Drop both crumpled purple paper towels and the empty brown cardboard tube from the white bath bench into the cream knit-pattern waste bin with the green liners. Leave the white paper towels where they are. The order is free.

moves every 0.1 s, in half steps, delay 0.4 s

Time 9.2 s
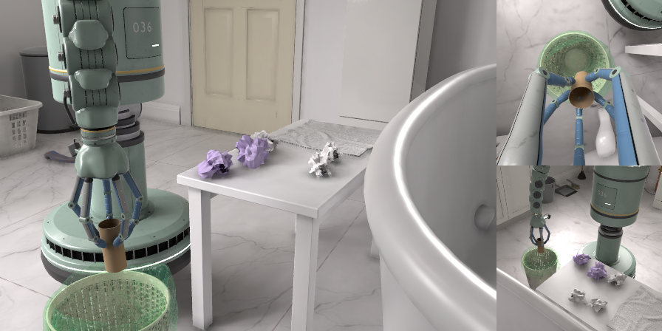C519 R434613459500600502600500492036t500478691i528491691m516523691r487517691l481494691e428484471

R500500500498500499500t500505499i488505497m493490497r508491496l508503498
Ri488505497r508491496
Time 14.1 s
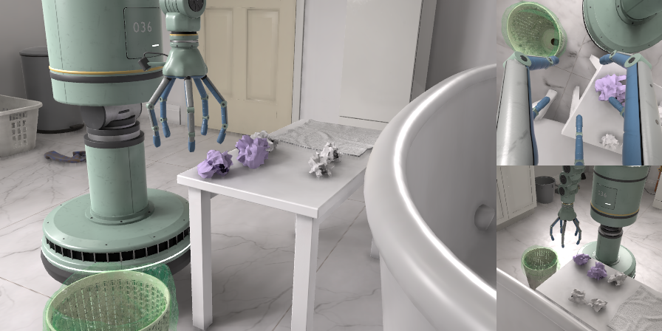C519 R471572511501600498583500555129t500429691i567478691m542558691r459557691l433478691e486446532

R515500529502490501500
R507500514
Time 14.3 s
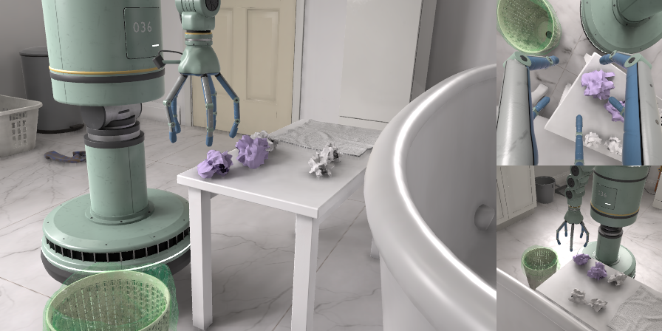C519 R477572520500600499577500564129t500429691i567478691m542558691r459557691l433478691e491446541

hold
hold
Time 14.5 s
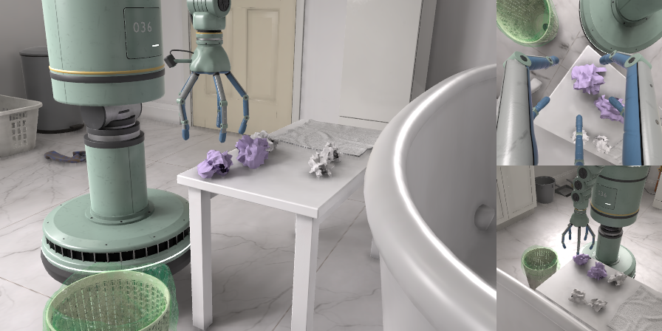C519 R481573526500600499573501569129t500429691i567478691m542558691r459557691l433478691e493446547

hold
R494524498t500504500i499500500m499498500r501498500l502501500
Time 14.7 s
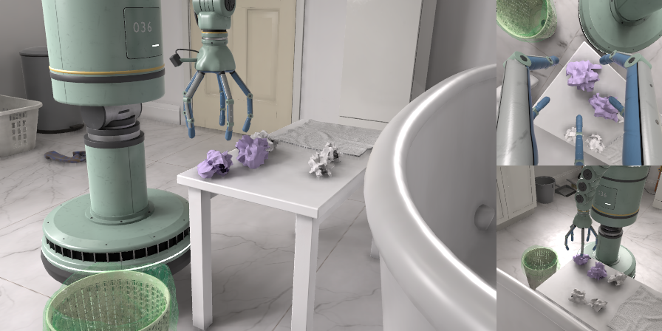C519 R482572528500600499570501571129t500429691i567478691m542558691r459557691l433478691e493446549

R490550497502500501500t500509501i492503501m494492501r506492501l509503501
R491570498503500503500t500503500i498501500m498498500r502498500l503501500
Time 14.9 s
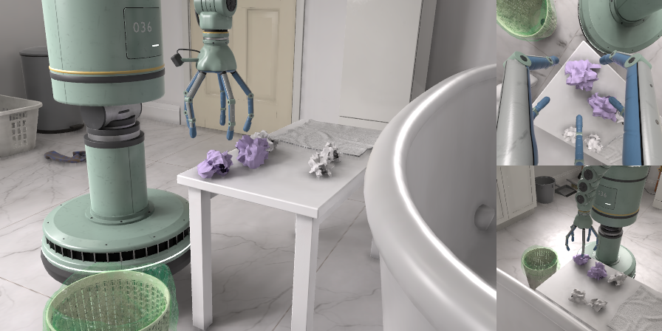C519 R482572528500600499570501571129t500429691i567478691m542558691r459557691l433478691e493446548

R497572500i497501500m498497500r502497500l503501500
R497572500503500500500t500504500i492503500m495493500r505493500l508503500
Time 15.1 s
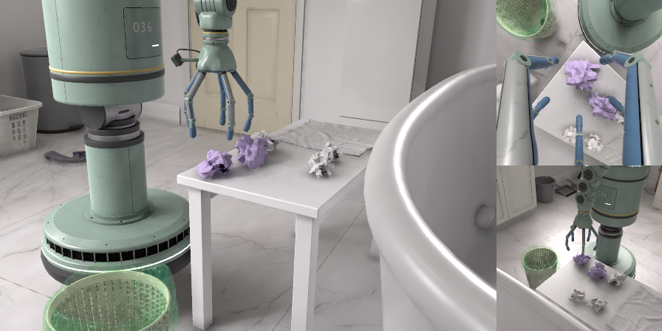C519 R482574528500600499570501571128t500431691i567478691m542557691r459557691l433478691e493448547

R497564500502500501500t500501500i498501500m499499500r501499500l502501500
R502550501t500505500i495502500m498497500r502497500l504501500
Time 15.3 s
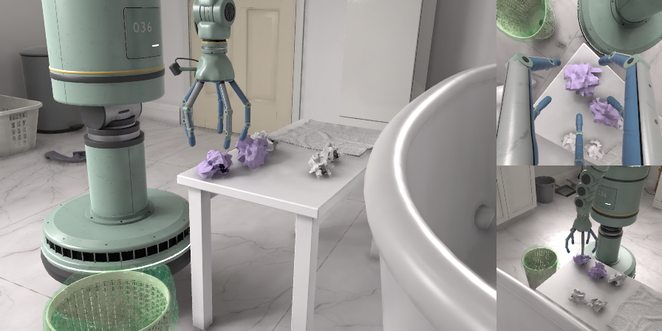C519 R481581528498600501570501571117t500436692i563480692m538552692r462552692l438480692e492453541

R502532501t500509500i492503500m496494500r504494500l507502500
R504514498t500510500i489504500m493490500r507490500l511504500
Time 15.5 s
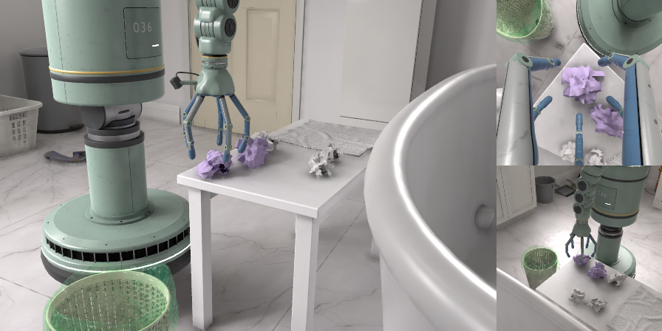C519 R480589528497600502570501571114t500436692i560480692m537551691r464550691l440481691e489459534

Rt500508500i489504500m493490500r507490500l511504500
R500502500t500510500i489504500m493490500r507490500l511504500
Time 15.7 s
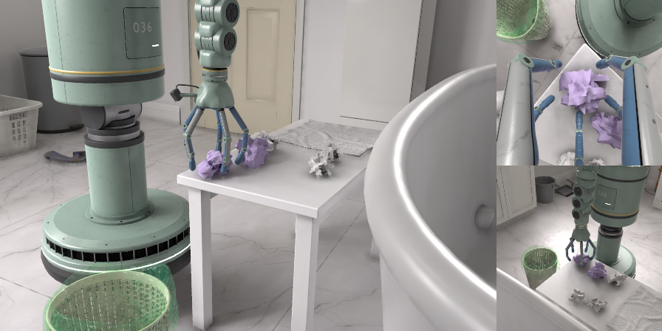C519 R480595528496600502570501571111t500437692i559481692m536550692r464549692l442481692e487464528

Rt500512500i488504500m493490500r507490500l511504500
Rt500512500i488504500m493490500r507490500l512504500
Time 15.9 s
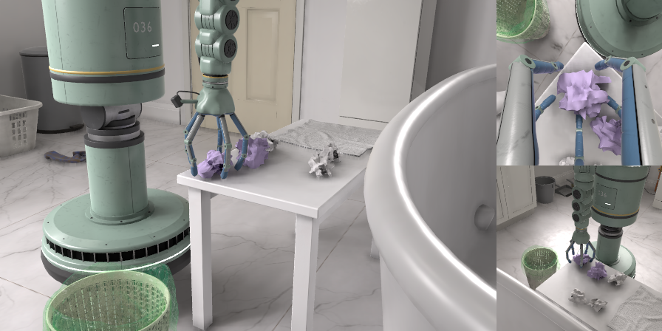C519 R480597528497600502570501571099t500444692i553483692m533545692r468545692l447483692e486465527

Rt500512500i488504500m493490500r507490500l512504500
R501500498t500513500i488504500m493490500r507490500l512504500
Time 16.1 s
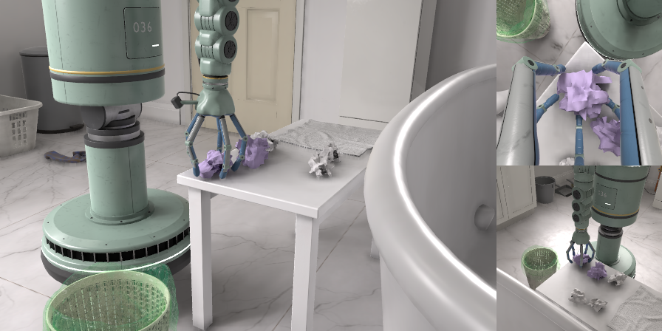C519 R480597528497600502570501571086t500449692i546485692m528539692r472538692l454485692e485466526

Rt500513500i488504500m493490500r507490500l512504500
Rt500513500i494502500m493491500r507491500l511504500
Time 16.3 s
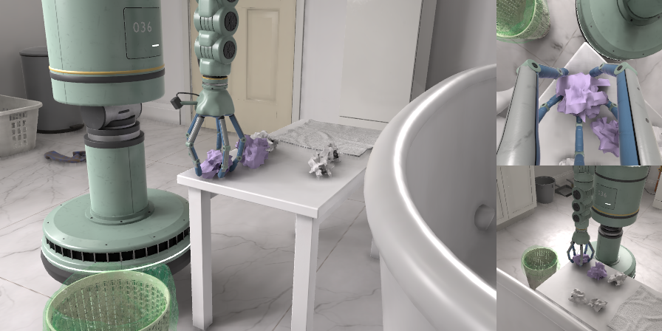C519 R480597528497600502570501571069t500458692i538488692m523532692r477532692l462488692e485466526

R502498501t500506500i494502500m497495500r503495500l505502500
R502486501t500502499i497501499r501498499l502501499
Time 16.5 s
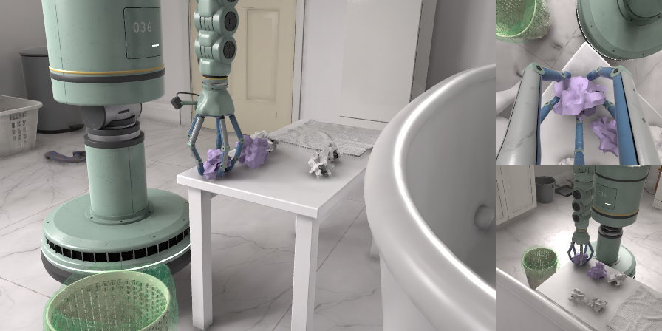C519 R480597528497600502570501571049t500468692i528491692m518524692r483524692l472491692e485466526

R500470500t500506498i490503497m495493497r505493497l508503497e512472529
R496446499t500511497i485505495m492488495r509488495l514505495e523454551
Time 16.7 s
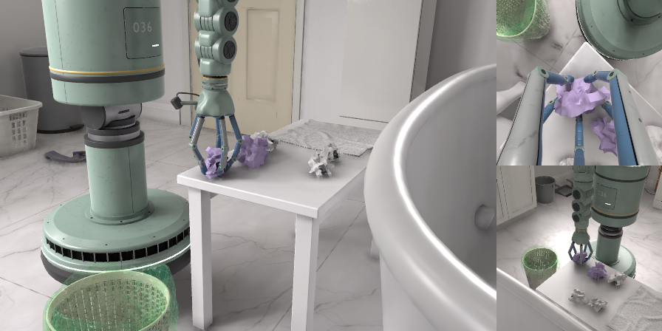C519 R480597528497600502570501571033t500477692i522493692m513518692r487518692l479493692e485466526

R496428499t500511496i484505494m491487494r509487494l515505494e535442561
R504418501t500507498i490503497m494492497r506492497l509503497e540434558
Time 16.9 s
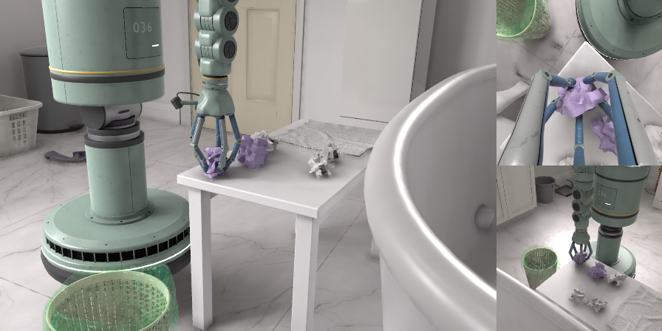C519 R481596528497600502570501571028t500479692i520494692m512516692r488516692l481494691e485465527

R503418503t500502500i495501499m497496499r503496499l505502499e532436543
R502422504t500499501i498501500m499498500r501498500l502501500
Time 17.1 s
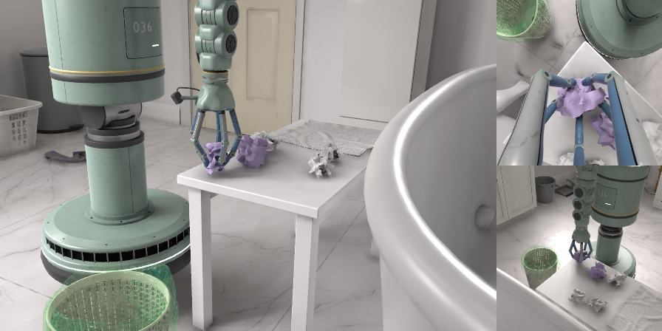C519 R480593528497600502570500571019t500483690i515495690m509512690r491512690l485495690e486463529

R499434504i499500500m499499500r501499500l501500500
R499462504t500499501i500500501m500500501r500500501l500500501
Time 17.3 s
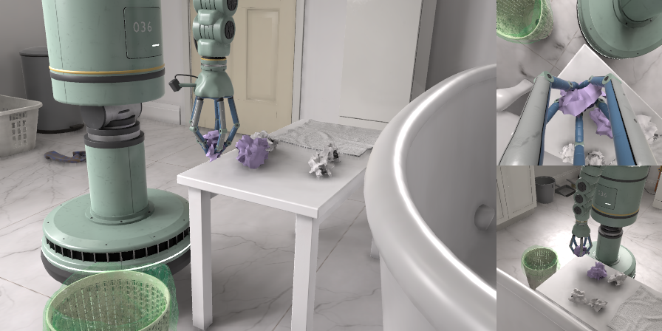C519 R480585527498600501570501571009t500489689i509497689m506509688r494508688l490497688e489457536

Rt500499501i501500501r500501501l499500501
Rm500500501
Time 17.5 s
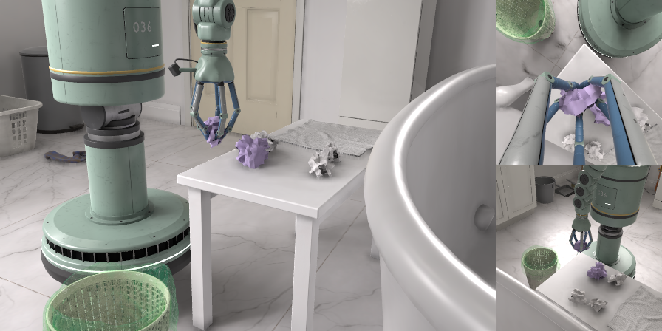C519 R481574527498600501570500571010t500488690i510497689m507509689r494508689l490497689e492447545

R499500502502500501500
hold
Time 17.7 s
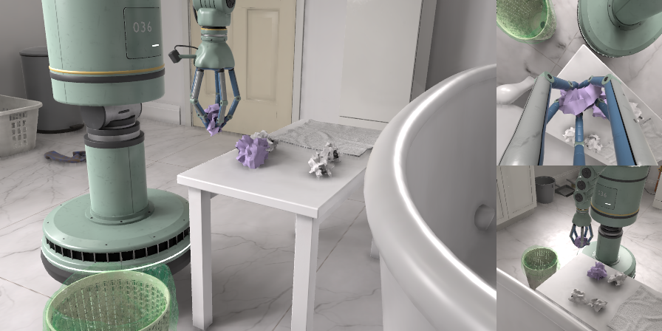C519 R481569527498600501570501571011t500488690i510497690m507509690r494509689l490497689e493444546

hold
R485500477500508500500m500501500r499501501l499500501
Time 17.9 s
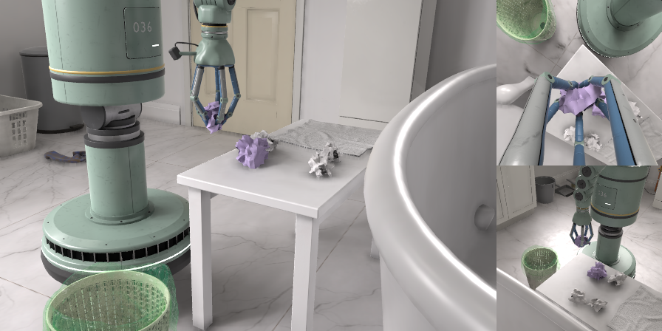C519 R480569528497600502570501571012t500487691i511497690m507510691r493509690l489496690e493443546

R469500450500518500500i501500501
R451500428498526499500e470498412
